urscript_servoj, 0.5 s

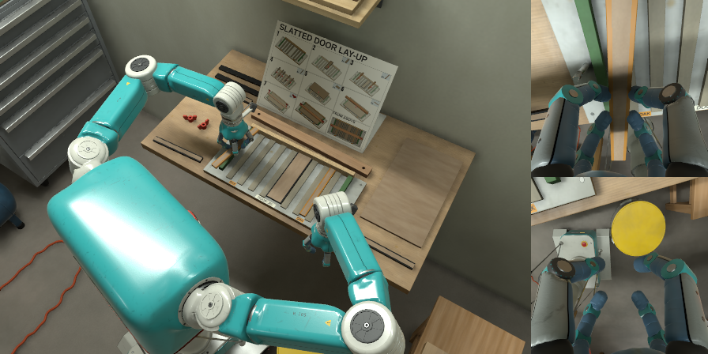R joints 115 85 -100 129 -70 78 16, 362 -291 934, 0 -1 -100, -71 -70 1, 45, tips 0 -29 123, 29 0 123, 0 29 123, -29 0 123. L joints 84 49 -63 107 -87 96 35, 438 149 892, 0 0 -100, 77 -64 0, 28, tips 0 21 121, 20 0 121, 0 -21 121, -20 0 121. Torso joints 335. Base. Camera -52 -552 2005, 36 41 -84, 73 -69 -3
servoj([2.0069, 1.4820, -1.7539, 2.2463, -1.2301, 1.3528, 0.2846]) # right
rq_move(164) # right
set_thumb([0.000, -0.029, 0.123]) # right
set_index([0.029, 0.000, 0.123]) # right
set_middle([0.000, 0.029, 0.123]) # right
set_ring([-0.029, 0.000, 0.123]) # right
servoj([1.4663, 0.8575, -1.1048, 1.8711, -1.5240, 1.6779, 0.6156]) # left
rq_move(198) # left
set_thumb([0.000, 0.021, 0.121]) # left
set_index([0.020, 0.000, 0.121]) # left
set_middle([0.000, -0.021, 0.121]) # left
set_ring([-0.020, 0.000, 0.121]) # left
set_torso([0.335])
set_base([0.000, 0.000, 0.0000])

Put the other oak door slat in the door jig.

rq_move(163) # right
set_thumb([0.000, -0.030, 0.123]) # right
servoj([1.4413, 0.7323, -1.1690, 1.7313, -1.6222, 1.6155, 0.7444]) # left
rq_move(228) # left
set_thumb([0.000, 0.010, 0.116]) # left
set_index([0.004, 0.000, 0.113]) # left
set_middle([0.000, -0.003, 0.112]) # left
set_ring([-0.002, 0.000, 0.112]) # left
set_base([0.000, 0.000, 0.0001])
